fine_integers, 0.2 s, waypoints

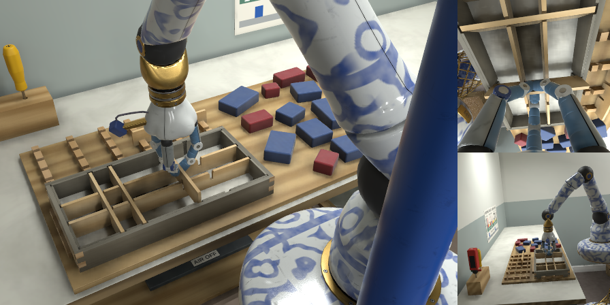R 434 134 874, 2 -3 -100, 80 -60 4, 0, tips 0 -7 145, 6 1 144, -9 7 146. Base. Camera -208 397 1427, 69 -40 -60, -50 -86 0
43423,13389,87369,27731,13915,77,22,0,-652,14549,588,114,14421,-941,713,14634,0,0,0

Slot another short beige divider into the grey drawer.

43440,13386,87362,27732,13927,68,3241,0,1879,12723,-2342,-1346,11822,2259,-1374,11736,12,7,-1
